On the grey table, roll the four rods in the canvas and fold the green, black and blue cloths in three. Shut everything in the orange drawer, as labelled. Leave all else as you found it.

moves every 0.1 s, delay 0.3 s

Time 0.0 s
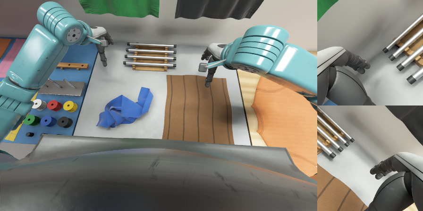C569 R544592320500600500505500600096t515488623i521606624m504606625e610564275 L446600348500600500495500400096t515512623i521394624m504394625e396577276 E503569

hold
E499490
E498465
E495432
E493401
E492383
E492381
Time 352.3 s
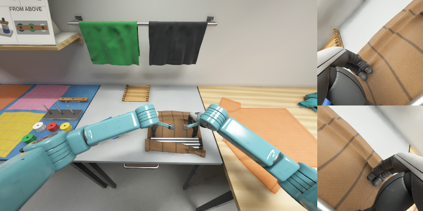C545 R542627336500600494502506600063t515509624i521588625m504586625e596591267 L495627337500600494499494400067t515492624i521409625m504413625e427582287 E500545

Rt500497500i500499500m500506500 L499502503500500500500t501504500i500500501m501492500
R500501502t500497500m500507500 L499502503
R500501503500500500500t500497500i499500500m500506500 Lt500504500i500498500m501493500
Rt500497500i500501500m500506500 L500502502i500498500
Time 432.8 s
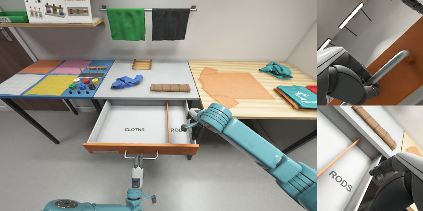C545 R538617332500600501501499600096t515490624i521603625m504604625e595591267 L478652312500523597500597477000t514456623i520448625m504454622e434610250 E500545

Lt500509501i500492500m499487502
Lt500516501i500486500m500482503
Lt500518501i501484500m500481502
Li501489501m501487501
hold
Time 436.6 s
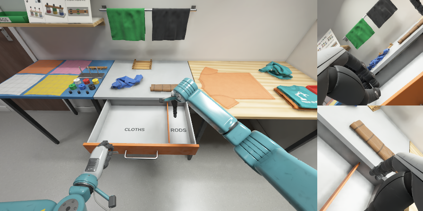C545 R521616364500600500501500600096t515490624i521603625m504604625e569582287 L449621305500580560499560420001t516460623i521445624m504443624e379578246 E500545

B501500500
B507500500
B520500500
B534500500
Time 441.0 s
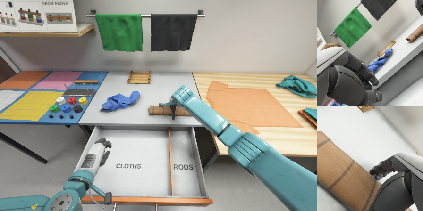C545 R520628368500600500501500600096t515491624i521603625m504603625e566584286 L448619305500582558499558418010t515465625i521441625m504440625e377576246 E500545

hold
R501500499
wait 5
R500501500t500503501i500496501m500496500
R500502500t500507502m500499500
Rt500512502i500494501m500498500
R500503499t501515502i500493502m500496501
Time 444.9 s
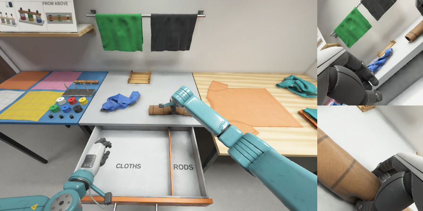C545 R521628368500600500501500600032t516528623i521573625m504576624e566584286 L448619305500582558499558418010t515465625i521441625m504440625e377576246 E500545

Rt501508498i500492499
R500502500t501509498m500497500
Ri499492499m500496500
R500501500t501510498
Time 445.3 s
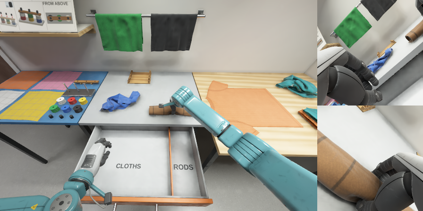C545 R521628368500600500501500600029t515528623i521572625m504573624e566584286 L448619305500582558499558418010t515465625i521441625m504440625e377576246 E500545

hold
Rt501511498i500492499m500496499
Ri500491498
Rm500496499
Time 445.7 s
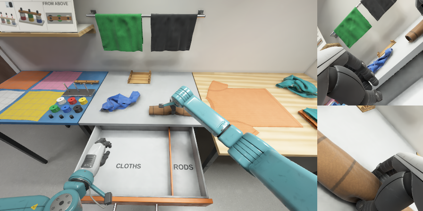C545 R521628368500600500501500600028t515528624i521571625m504571625e566584286 L448620305500582558499558418010t515465625i521441625m504440625e377576246 E500545

Rt501512497
Rm500496499
hold
hold
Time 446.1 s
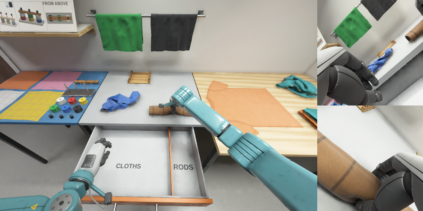C545 R521628368500600500501500600028t515528624i521570625m504571625e566584286 L448619305500582558499558418010t515465625i521441625m504440625e377576246 E500545

hold
hold
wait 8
R500499500
R501498499
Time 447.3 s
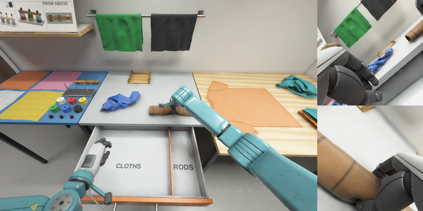C545 R521628368500600500501500600027t515528624i521570625m504571625e566584286 L448619305500582558499558418010t515465625i521441625m504440625e377576246 E500545

R501497500
R500495500
R500494500
R500494500
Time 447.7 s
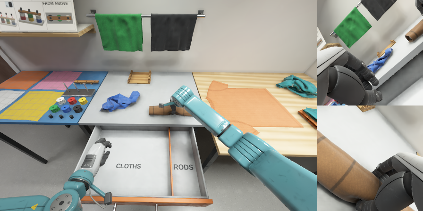C545 R521627367500600500501500600027t515528624i521570625m504571625e566584285 L448620305500582557499557418010t515465625i521441625m504440625e377576246 E500545

R500493499
R500493499
R500492499
R501492499
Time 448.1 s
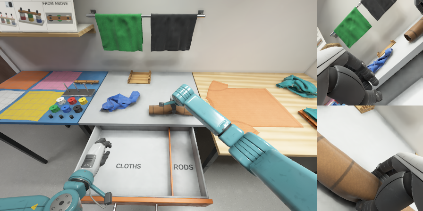C545 R521625367500600500501500600027t515528624i521570625m504570625e566584286 L448619305500582558499558418010t515465625i521441625m504440625e377576246 E500545

R501492499
R501494499
R500496499
hold
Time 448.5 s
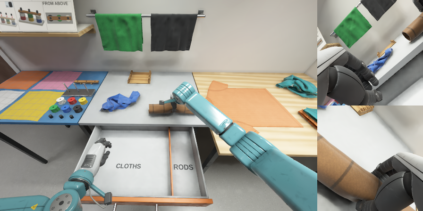C545 R521622367500600500501500600027t515528624i521570625m504570625e567583286 L448619305500582558499558418010t515465625i521441625m504440625e377576246 E500545

hold
hold
R501496496500498500500
R501493493500495500500
R502492492500494500500
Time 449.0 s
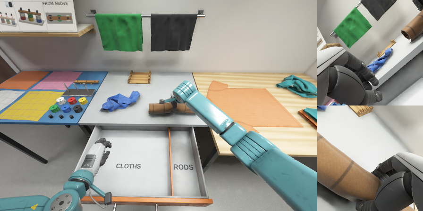C545 R521621367500600500501500600027t515528624i521570625m504570625e568583286 L448619305500582557499557418010t515465625i521441625m504440625e377576246 E500545

R502492492500494500500
R502493491500494500500
R501494490500493500500
R502495490500492500500
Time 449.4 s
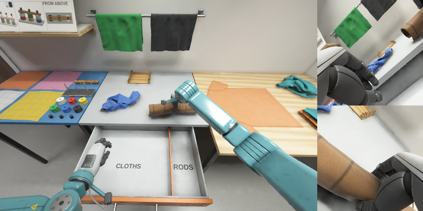C545 R522619364500600500495500600027t515528624i521570625m504570625e570583285 L448619305500582558499558418010t515465625i521441625m504440625e377576246 E500545

R502497489499490500500
R502498488499490500500
R502499488500490500500
R502500487500490500500
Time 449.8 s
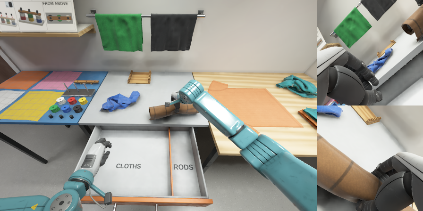C545 R522616360500600500485500599027t515528624i521570625m504570625e575584284 L448620305500582557499557418010t515465625i521441625m504440625e377576246 E500545

R502500487500490500500
R502499487500490500500
R502499488500489500500
R502500487499489500500
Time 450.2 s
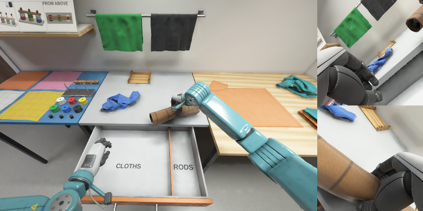C545 R523616355500600500470500595027t515527624i521569625m504570625e581585281 L448619305500582557499557418010t515465625i521441625m504440625e377576246 E500545

R502500487499490500500
R502499487500490500500
R502499488500490500500
R502499488500490500500
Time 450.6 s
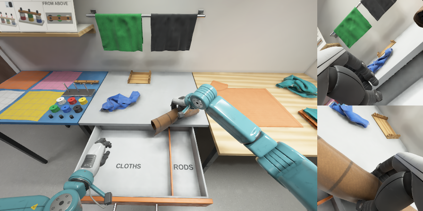C545 R524616349500600500455500589027t515528624i521569625m504570625e586586279 L448620305500582557499557418010t515465625i521441625m504440625e377576246 E500545

R502500487499490500500m500496499
R502500487499490500500
R502500488500490500500
R502499487500490501500
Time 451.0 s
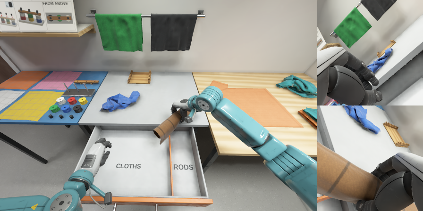C545 R525616344501600501442500582027t515528624i521569625m504570625e590586276 L448620305500582557499557418010t515465625i521441625m504440625e377576246 E500545

R502499487500490501500i500493499
R502500487500490500500t500505499i500496500m500498500
R502501488500490500500i500495499
R501501488499490500500t501506499m500498500
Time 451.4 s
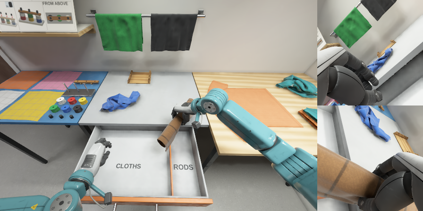C545 R526616338500600500431500572014t516536622i521564624m504567624e594585274 L448620305500582557499557418010t515465625i521441625m504440625e377576246 E500545

R501501487499490500500i500494499m500498500e508495498
R501501487500490500500t501507498m500498500
R501501488500490500500i499493499m500498500
R501501487500490500500t501507498m500498500
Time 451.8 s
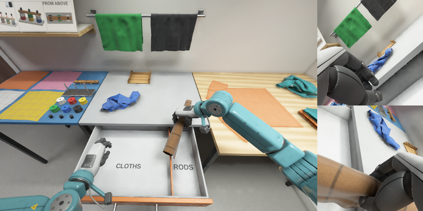C545 R527617333500600500420500561013t515537622i521564624m504565624e598585272 L448620305500582557499557418010t515465625i521441625m504440625e377576246 E500545

R500501487500489500500t501507498i500493498m500498499
R501501487499489500500
R501501488499490500500m500498500
R501502488500490500500
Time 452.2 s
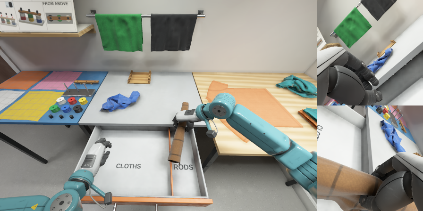C545 R527617327500600501412500548008t515539622i521561625m504563624e601584270 L448620305500582557499557418010t515465625i521441625m504440625e377576246 E500545

R501502487500490500500
R501501487499490500500i499495499
R501501487499490500500t501506499
R501501488500490500500
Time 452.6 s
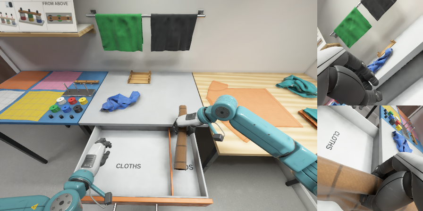C545 R527618322500600500406500533006t515540622i521560624m504561624e603583269 L448620305500582557499557418010t515465625i521441625m504440625e377576246 E500545

R501502488500490500500t501507498i500494498m500499499
R501502489500491500500m500498499
R500503490499492500500t501507498m500498500
R500504491499495500500
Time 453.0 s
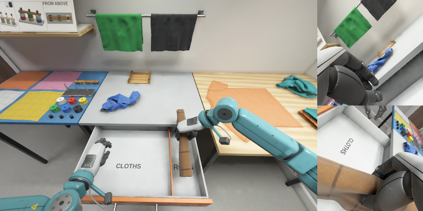C545 R528619316500600500402500519006t515539623i521560625m504561624e604583268 L448620305500582557499557418010t515465625i521441625m504440625e377576246 E500545

R500506492500497500500
R501506494500497500500i499494499
R501506495500497500500
R500506494500497500500
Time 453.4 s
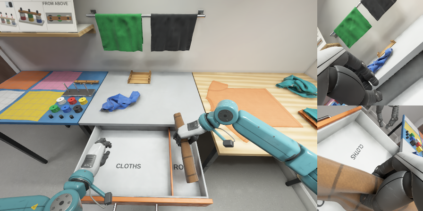C545 R528621312500600500400500507003t515541622i521559624m504559624e605583267 L448620305500582557499557418010t515465625i521441625m504440625e377576246 E500545

R500506494500498500500t501508498i500493498m500499500
R500503497500499500500
R500501499
Rt502508497i499492498m500498499
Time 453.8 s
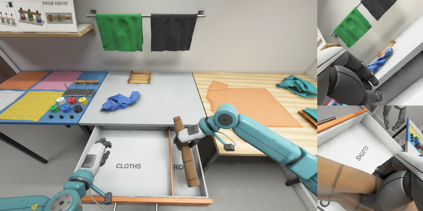C545 R528623309500600500400500503004t515541623i521560625m504559624e606584266 L448620305500582557499557418010t515465625i521441625m504440625e377576246 E500545

R500499500
hold
hold
R500499501
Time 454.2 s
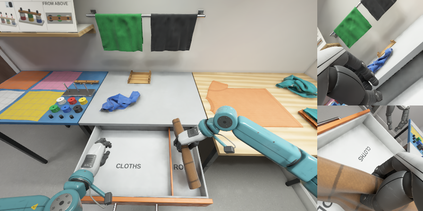C545 R528625308500600500400500502003t515541623i521560625m504559624e606584265 L448620305500582557499557418010t515465625i521441625m504440625e377576246 E500545

hold
hold
hold
hold
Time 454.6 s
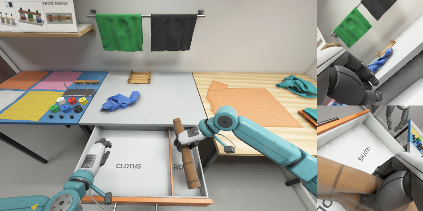C545 R528624308500600500400500502003t515541623i521559625m504558624e606584265 L448620305500582557499557418010t515465625i521441625m504440625e377576246 E500545

hold
hold
hold
hold
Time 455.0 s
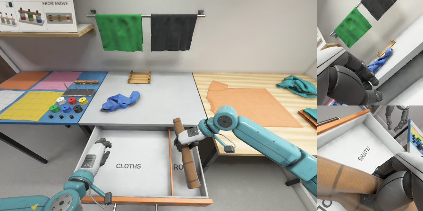C545 R528624309500600500400500502003t515541623i521559625m504558624e606584265 L448620305500582557499557418010t515465625i521441625m504440625e377576246 E500545

hold
hold
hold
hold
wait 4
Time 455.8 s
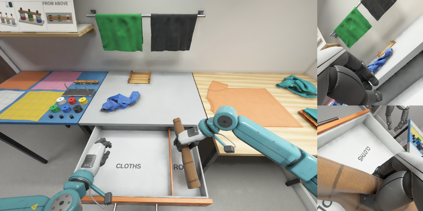C545 R528624309500600500400500502003t515541623i521559625m504558624e606584265 L448620305500582557499557418010t515465625i521441625m504440625e377576246 E500545

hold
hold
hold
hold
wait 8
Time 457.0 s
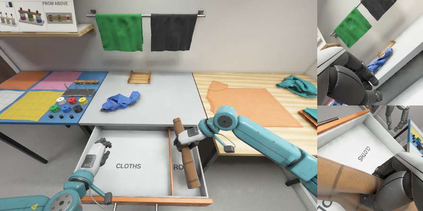C545 R528624309500600500400500502003t515541623i521559625m504558624e606584265 L448620305500582557499557418010t515465625i521441625m504440625e377576246 E500545

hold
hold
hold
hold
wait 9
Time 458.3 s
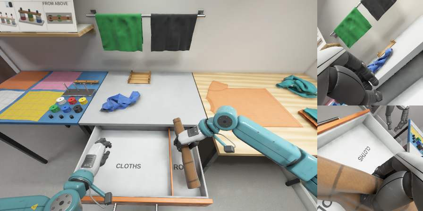C545 R528624309500600500400500502003t515541623i521559625m504558624e606584265 L448620305500582557499557418010t515465625i521441625m504440625e377576246 E500545

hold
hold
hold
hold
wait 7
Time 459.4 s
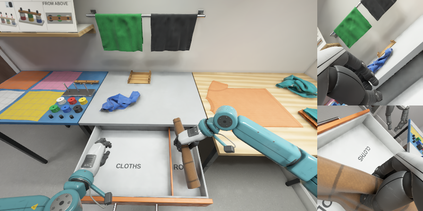C545 R528624309500600500400500502003t515541623i521559625m504558624e606584265 L448620305500582557499557418010t515465625i521441625m504440625e377576246 E500545

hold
R499503500500501499500
R499507499500503499500
R499509499500504498500
R499509499500504498500
R499509498500504498500
R499508498500504498500
R499508499500504499500
